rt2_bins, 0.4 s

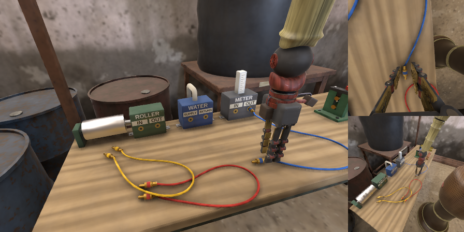R 488 -125 885, 0 0 -100, -99 12 0, 31. Base. Camera 133 233 1260, 87 -17 -47, -22 -97 -7

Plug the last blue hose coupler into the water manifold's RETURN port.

0 127 128 113 128 128 125 195 128 128 128
